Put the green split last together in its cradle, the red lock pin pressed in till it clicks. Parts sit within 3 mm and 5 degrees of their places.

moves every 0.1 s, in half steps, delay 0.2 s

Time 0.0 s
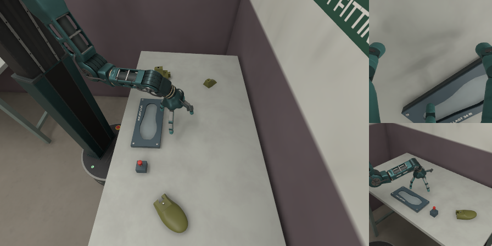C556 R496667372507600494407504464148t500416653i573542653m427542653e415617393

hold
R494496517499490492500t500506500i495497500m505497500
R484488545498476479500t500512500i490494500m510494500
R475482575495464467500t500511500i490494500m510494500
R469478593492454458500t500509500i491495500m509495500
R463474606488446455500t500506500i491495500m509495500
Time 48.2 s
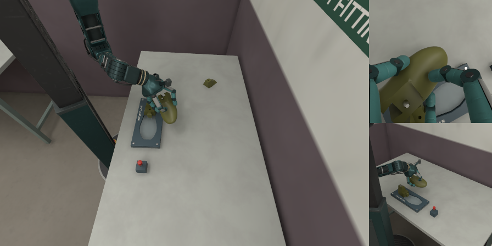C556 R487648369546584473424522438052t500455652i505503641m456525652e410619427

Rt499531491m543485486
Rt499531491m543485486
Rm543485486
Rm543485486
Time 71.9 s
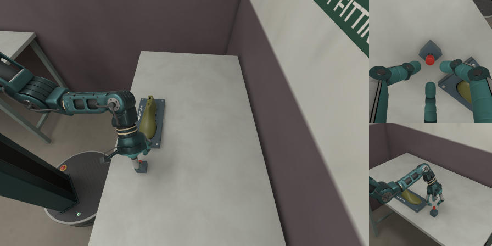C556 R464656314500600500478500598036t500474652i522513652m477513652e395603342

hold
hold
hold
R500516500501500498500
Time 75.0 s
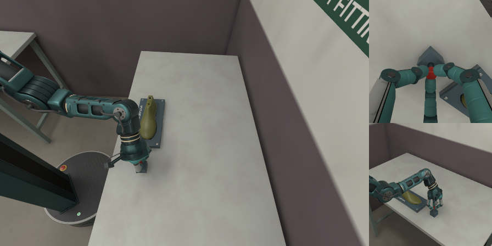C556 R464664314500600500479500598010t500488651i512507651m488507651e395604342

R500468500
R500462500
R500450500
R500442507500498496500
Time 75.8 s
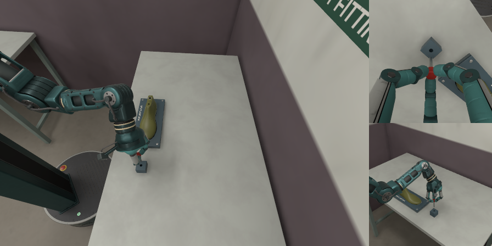C556 R466647322518598498473507596010t500488651i512507651m488507651e388609346

R508482612488466446500
R502476613487460460500
R501474615487456487500
R500476617487456513500
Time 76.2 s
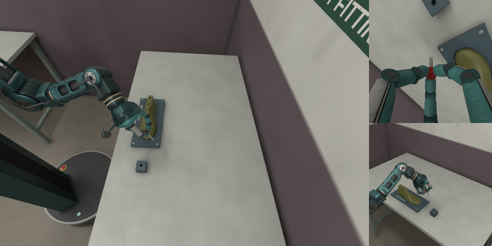C556 R469642343551586498459526588010t500488650i512507651m488507651e368618354

R500478612487460537500
R496480605485466552500
R490480599487468557500
R487486588491472558500
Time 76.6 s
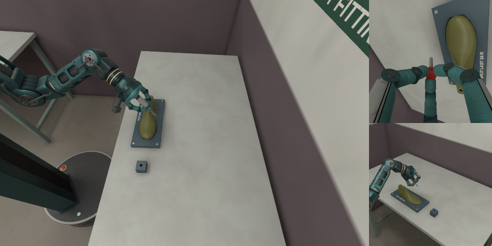C556 R468637370533595502428523565010t500488650i512507651m488507651e379613362

R490504559496480542500
R495524532497488524500
R496530511
R499522502
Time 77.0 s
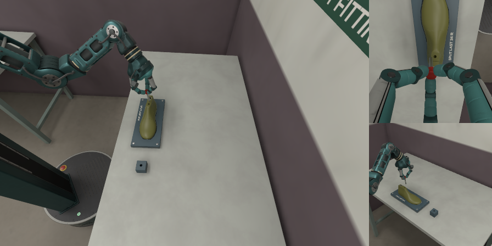C556 R465637384502600500415502552010t500488650i512507651m488507651e392604370

R500512500
R500504500
Rt500530479i463479466m538478462
hold
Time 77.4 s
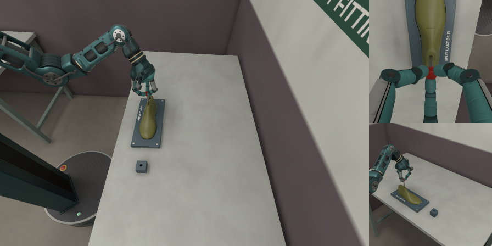C556 R465641385500600500414500551010t500488650i512507651m488507651e391604370

R500500500502500501500
R501504498506500501500
R502508497511500502500
R502510497508500502500
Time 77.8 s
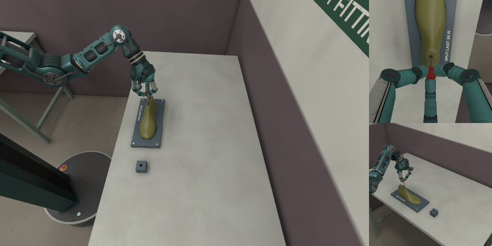C556 R465641385500600501414499551010t500488651i512507651m488507651e392604370

R501510498
R500510500
R499512502
R500510500
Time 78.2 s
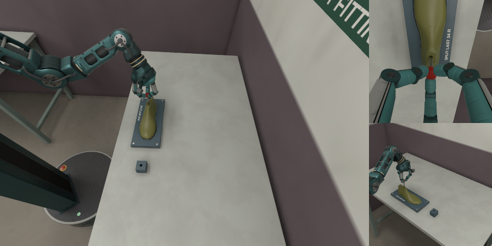C556 R465644384499600505414496551010t500488651i512507651m488507651e391604368

R500510500
R500512500
R500512500
R500510500
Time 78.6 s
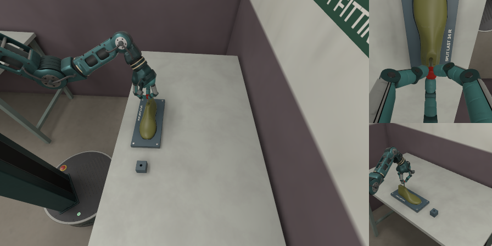C556 R465646385499600505414496551010t500488651i512507651m488507651e391605368

R500510500
R500510500
R500512500
R498512499
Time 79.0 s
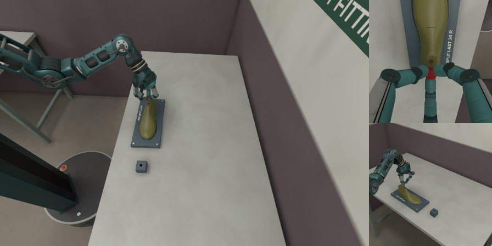C556 R465649385499600505414496551010t500488651i512507651m488507651e391605368

R499514497
R501516498
R500516500
R500516500
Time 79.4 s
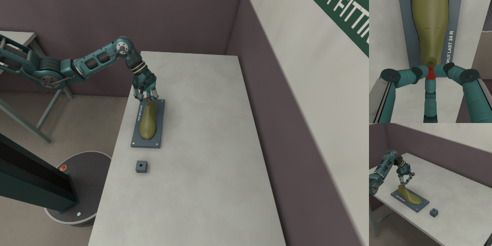C556 R465651384499600505414496551010t500488651i512507651m488507651e390605368

R498518499
R498522499
R500526500
R500528500
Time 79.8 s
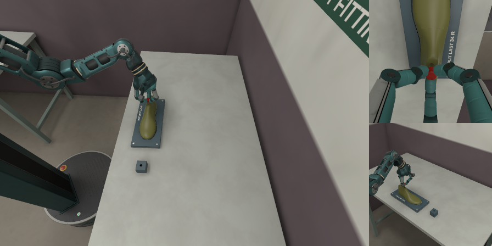C556 R465652384500600506414497551010t500488650i512507650m488507651e390605368

R500524500
R498522499
R498520499
R498518499
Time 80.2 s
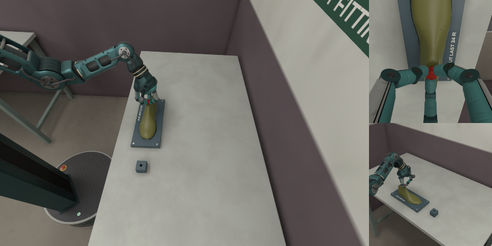C556 R465655384499600505414496551010t500488650i512507650m488507651e390606368

R498520499
R500522500
R501520498
hold
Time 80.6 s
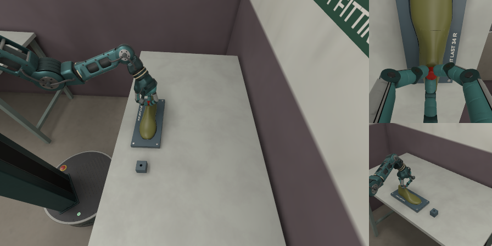C556 R465657385499600505414497551010t500488650i512507650m488507651e390606368

R498520499
hold
Rt500530478i463479465m538478464
R499518497
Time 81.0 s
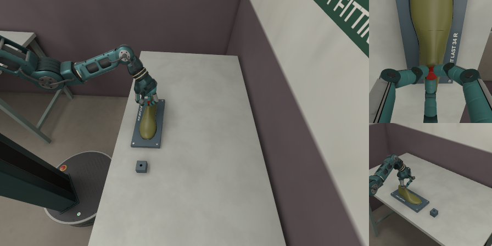C556 R465657385500600506414497551010t500488650i512507650m488507651e390606368

R499510497
R498500499t500524485i470483476m531482475
Rt500509496i489493494m512493494
R501500498t500499500i500500501m500500501
R498500499t500499500i501500500m499500500
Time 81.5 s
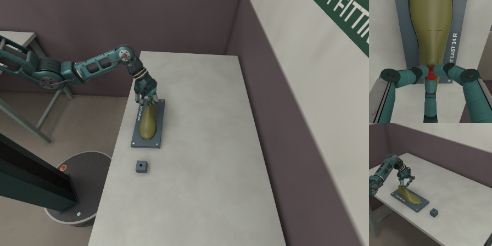C556 R465657384499600505414496551011t500488650i512507651m488507651e389606368

Rt500499499i501500499m499500499
Rt500499499i501501499m499501499
Rt500498499i502501499
hold
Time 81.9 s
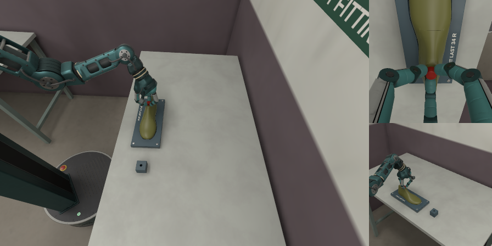C556 R465657384499600505414496551015t500485651i514508651m485508652e389606368

R500498500
R500488500i499500500
R500476500t500497501i502501501m496502500
R500464500500500496500t500489502i508505502m491505501
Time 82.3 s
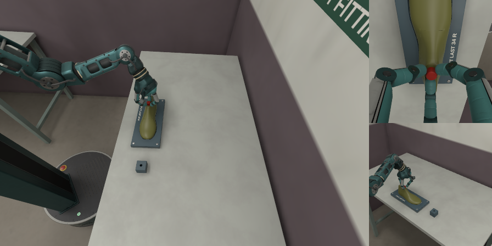C556 R465657384498600505414496551018t500484650i516509650m485509652e389606368

R500452500498502487500t500483502i514508502m486508501
R495442501503502464500t500480501i517510501m484509500
R486436501508500444500m488507500
R477436496511500439500t500492500
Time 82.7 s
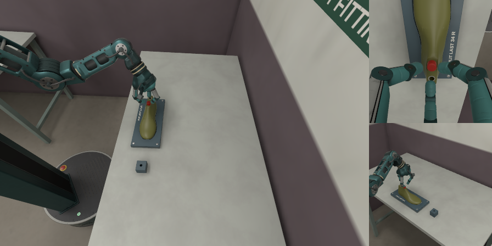C556 R466646384512599506415507552047t500468652i527516652m473516652e385609367

R474438493513500443500
R476450493512500453500
R484464492510500464500
R492480498507500481500
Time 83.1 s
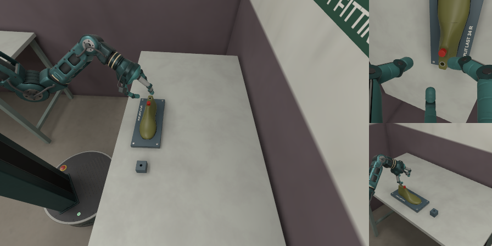C556 R462633384548587513423534554063t500460652i534520652m466520652e365618360

hold
hold
R500502500
hold
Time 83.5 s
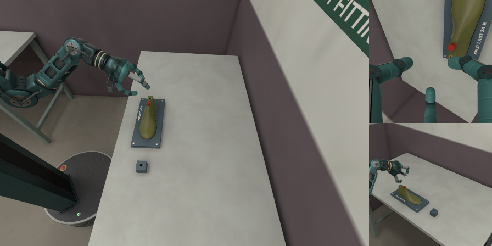C556 R461629383558580516428541556063t500460652i534520652m466520652e360620359

hold
hold
hold
hold
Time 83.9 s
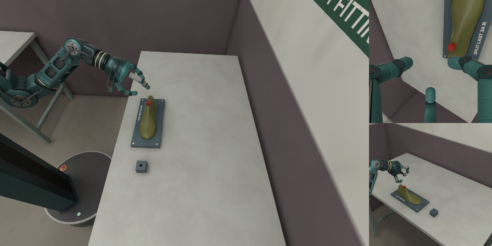C556 R461629383558580516428541556063t500460652i534520652m466520652e361620359

hold
hold
hold
hold
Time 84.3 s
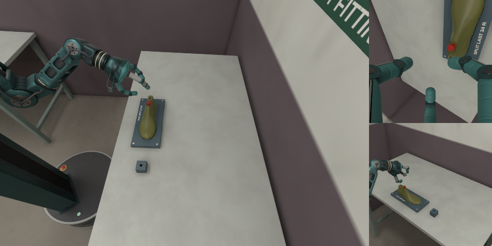C556 R461629383558580516428541556063t500460652i534520652m466520652e361620359

done
